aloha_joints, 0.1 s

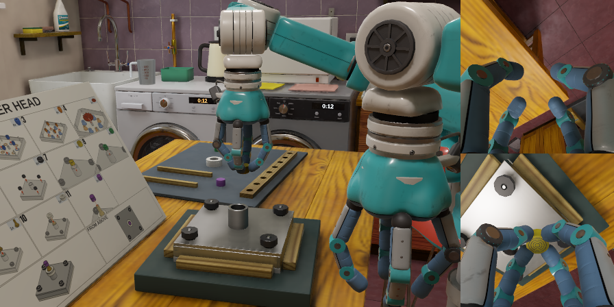R joints 110 47 -81 102 -69 87 104, 424 -93 144, 0 -1 -100, -90 44 0, 15, tips 0 -14 122, 14 0 122, 0 15 122, -14 0 122. L joints 95 85 -71 123 -70 92 -145, 380 302 145, 1 0 -100, -91 41 -1, 38, tips 0 26 123, 26 0 123, 0 -26 123, -26 0 123. Torso joints 332. Base. Camera 606 666 383, -20 -94 -27, -98 21 -1
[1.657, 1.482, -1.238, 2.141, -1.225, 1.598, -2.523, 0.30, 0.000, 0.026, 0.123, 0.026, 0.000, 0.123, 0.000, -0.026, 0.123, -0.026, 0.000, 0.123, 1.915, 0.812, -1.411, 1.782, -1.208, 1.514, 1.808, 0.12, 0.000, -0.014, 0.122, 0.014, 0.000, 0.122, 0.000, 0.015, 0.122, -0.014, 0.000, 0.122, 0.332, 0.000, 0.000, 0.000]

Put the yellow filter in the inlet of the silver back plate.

[1.657, 1.482, -1.238, 2.141, -1.224, 1.598, -2.523, 0.31, 0.000, 0.026, 0.123, 0.026, 0.000, 0.123, 0.000, -0.025, 0.123, -0.025, 0.000, 0.122, 1.934, 0.664, -1.412, 1.613, -1.220, 1.519, 1.784, 0.01, 0.000, 0.002, 0.112, -0.009, 0.000, 0.107, 0.000, -0.009, 0.106, 0.009, 0.000, 0.107, 0.332, 0.000, 0.000, 0.000]
